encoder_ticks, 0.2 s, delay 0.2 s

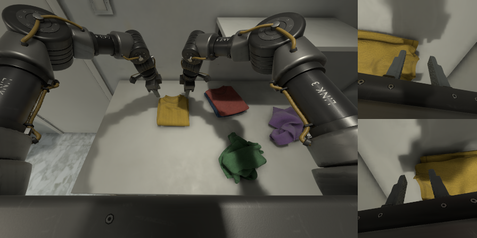R joints 100 -1 -120 63 -57 11 67, 671 -41 78, 24 8 -97, -97 -3 -24, 44. L joints 102 11 -123 73 -50 13 68, 666 116 79, 20 -15 -97, 98 3 20, 45. Torso joints 668. Base. Head 0 54. Camera 123 0 573, 58 0 -81, 0 -100 0
3185,2038,683,2767,1398,2176,2807,44,3213,2177,648,2883,1478,2196,2821,45,668,0,0,2048,2048,2668

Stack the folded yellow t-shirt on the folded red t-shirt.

3207,2082,713,2905,1387,2097,2875,44,3236,2239,662,3023,1491,2115,2867,45,668,0,0,2048,2047,2667
